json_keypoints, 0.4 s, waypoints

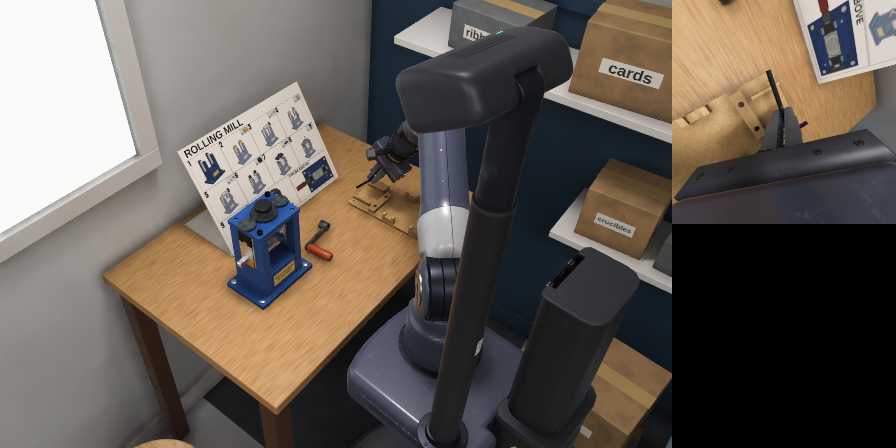R 552 -361 81, 50 8 -86, 87 -5 49, 5. Base. Camera -315 681 1171, 51 -52 -68, -72 -69 0
{"arm": {"points": [492.6, -370.2, 185.0, 541.2, -360.2, 75.0, 563.3, -361.6, 87.6]}, "base": [0.0, 0.0, 0.000]}

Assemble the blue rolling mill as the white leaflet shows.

{"arm": {"points": [497.2, -343.0, 211.4, 549.8, -319.6, 105.6, 566.5, -326.3, 114.4]}, "base": [0.2, 0.1, 0.000]}
